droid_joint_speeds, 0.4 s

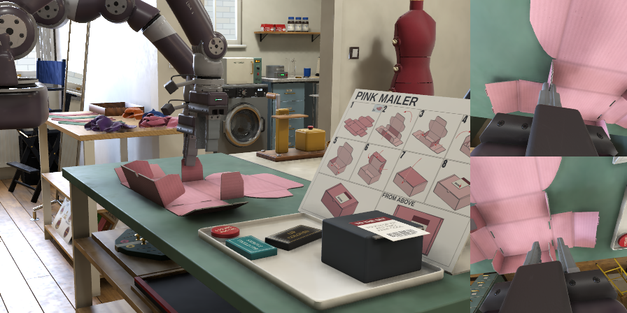R joints -2 41 13 93 0 35 -3, 483 -174 134, -4 0 -100, 10 -100 0, 35. L joints -17 66 7 65 5 49 18, 520 33 58, -14 -2 -99, 8 -100 1, 2. Torso joints 841. Base. Camera -55 -1428 357, 43 88 -18, 90 -44 0

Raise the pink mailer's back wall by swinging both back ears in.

[0.00, 0.01, 0.00, -0.01, 0.00, 0.01, 0.00, 0.63, -0.11, -0.43, 0.28, 0.53, -0.26, -0.79, 0.31, 1.00, 0.000, 0.000, 0.000, 0.000]
